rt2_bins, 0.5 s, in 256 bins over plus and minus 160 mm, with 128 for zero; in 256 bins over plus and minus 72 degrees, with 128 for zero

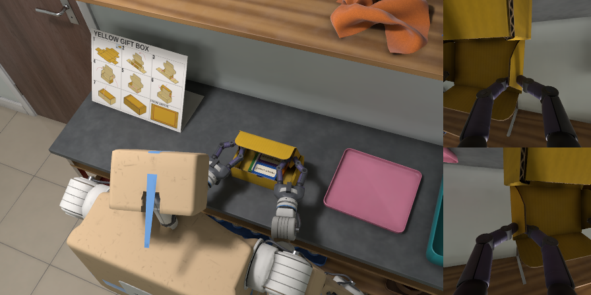R 462 -150 139, 98 22 0, -22 98 0, 0, tips 0 -5 145, 0 9 146. L 465 40 137, 97 -26 -1, 26 97 0, 0, tips 0 6 145, 0 -9 146. Base. Camera -284 -388 1397, 47 31 -83, 40 -91 -11

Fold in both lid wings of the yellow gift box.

0 108 125 100 125 139 130 255 128 128 128 128 128 128 109 132 99 131 139 125 255 128 128 128 128 128 128 128 128 128
